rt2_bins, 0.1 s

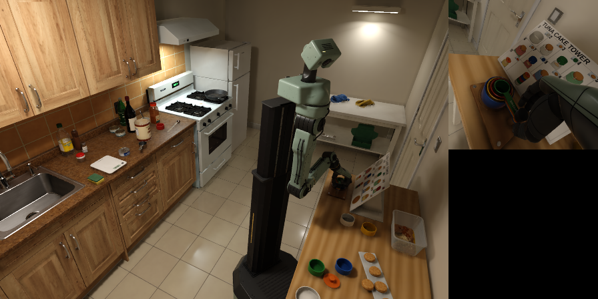R 41 452 949, 0 -1 -100, 49 87 -1, 39, tips 19 27 149, 30 85 150, 8 85 150, -13 48 80. Base. Camera 883 -957 2085, -73 44 -52, 51 86 1

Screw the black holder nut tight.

0 128 127 128 128 128 149 169 128 128 128 128 128 128 128 128 128 128 128 128 128 128 128
